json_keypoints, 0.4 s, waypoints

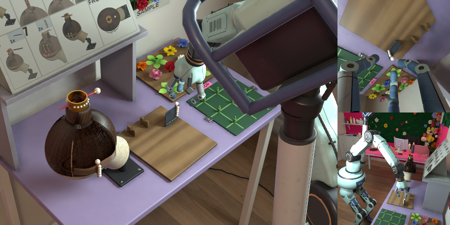R 593 -73 126, 24 10 -97, 90 34 26, 40, tips 0 -45 147, 17 10 148, -16 10 146. Base. Camera -351 687 1158, 58 -45 -68, -57 -82 5
{"arm": {"points": [563.9, -85.0, 242.0, 566.1, -83.5, 118.4, 619.9, -63.0, 134.0], "thumb": [0.0, -45.1, 147.0], "index": [17.0, 9.5, 147.6], "middle": [-16.2, 9.9, 146.2]}, "base": [0.0, 0.0, 0.000]}

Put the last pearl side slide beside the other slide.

{"arm": {"points": [561.8, -85.8, 202.1, 563.9, -84.3, 78.5, 618.1, -64.2, 94.1], "thumb": [0.0, -44.6, 147.0], "index": [16.5, 9.5, 147.6], "middle": [-16.2, 10.0, 146.2]}, "base": [0.1, -0.2, 0.000]}
